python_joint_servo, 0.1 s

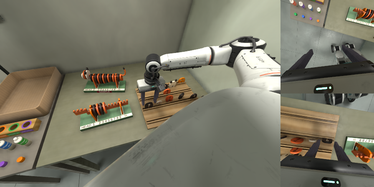R joints 73 68 -90 115 -102 79 -108, 390 -314 86, 0 0 -100, 40 92 0, 61. L joints 116 64 -89 118 -68 106 -123, 360 280 343, 0 0 -100, 0 -100 0, 128. Torso joints 372. Base. Head -38 49. Camera 131 -48 588, 51 -40 -76, -61 -79 0
right.servo_j([1.281, 1.181, -1.572, 2.001, -1.784, 1.374, -1.891])
right.gripper.move(0.061)
left.servo_j([2.020, 1.117, -1.551, 2.060, -1.189, 1.844, -2.143])
left.gripper.move(0.128)
torso.move(0.372)
base.move(0.000, 0.000, 0.000)
head.move(-0.661, 0.861)

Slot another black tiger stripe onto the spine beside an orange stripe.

right.servo_j([1.237, 1.164, -1.591, 1.975, -1.824, 1.326, -1.889])
